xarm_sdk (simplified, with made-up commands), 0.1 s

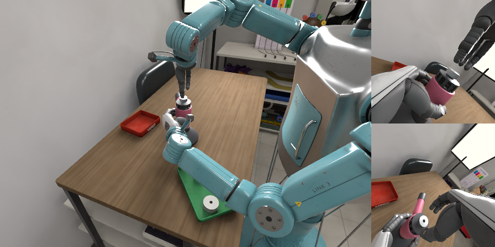R 513 -91 223, 0 0 -100, -3 -100 0, 50, tips 15 14 124, 24 79 126, 7 79 125. L 514 -92 117, -42 -88 -22, -90 43 0, 53, tips 15 -13 124, 21 -81 125, 4 -81 125. Base. Camera 425 541 541, 10 -80 -59, -99 -13 0
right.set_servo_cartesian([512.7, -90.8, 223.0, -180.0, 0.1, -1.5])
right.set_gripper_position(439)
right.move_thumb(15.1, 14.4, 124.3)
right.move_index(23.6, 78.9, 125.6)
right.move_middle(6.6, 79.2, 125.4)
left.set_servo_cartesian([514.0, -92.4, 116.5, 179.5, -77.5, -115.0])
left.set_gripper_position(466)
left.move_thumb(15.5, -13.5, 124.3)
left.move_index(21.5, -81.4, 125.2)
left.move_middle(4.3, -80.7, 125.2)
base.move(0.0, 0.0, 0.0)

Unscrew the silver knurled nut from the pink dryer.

right.set_servo_cartesian([512.7, -90.9, 223.0, -180.0, 0.1, -1.5])
right.set_gripper_position(434)
right.move_thumb(15.2, 15.7, 124.3)
right.move_index(23.6, 77.5, 125.6)
right.move_middle(6.6, 77.8, 125.4)
left.set_servo_cartesian([514.2, -92.3, 116.8, 179.5, -77.5, -115.1])
left.set_gripper_position(331)
left.move_thumb(18.4, -50.0, 114.3)
left.move_index(20.2, -56.5, 120.1)
left.move_middle(4.3, -65.7, 121.2)
